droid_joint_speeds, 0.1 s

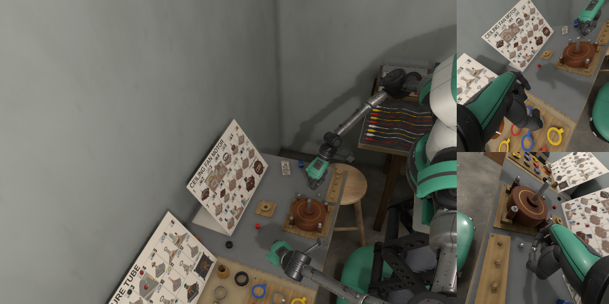R joints 54 53 -91 97 80 -28 -28, 403 -134 38, 0 0 -100, 43 90 0, 2, tips 17 35 106, 19 59 107, 7 44 63, -10 41 57, -22 41 51. L joints 73 88 -95 110 107 -36 -25, 400 319 188, -11 -14 -98, -82 58 1, 31, tips 16 -15 107, 16 -78 108, 6 -44 75, -10 -40 66, -22 -39 59. Torso joints 358. Base. Camera 238 836 1235, 37 -62 -70, -91 -39 -13

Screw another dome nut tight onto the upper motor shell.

[0.28, -0.36, 0.12, -0.02, 0.18, -0.49, -0.21, 1.00, 0.000, 0.000, 0.000, 0.000, 0.000, 0.000, 0.000, 0.000, 0.000, 0.000, 0.000, 0.000, 0.000, 0.000, 0.000, 0.00, 0.01, 0.00, 0.02, -0.02, 0.00, 0.02, 0.67, 0.000, 0.000, 0.000, 0.000, 0.000, 0.000, 0.000, 0.000, 0.000, 0.000, 0.000, 0.000, 0.000, 0.000, 0.000, 0.000, 0.000, 0.000, 0.00]
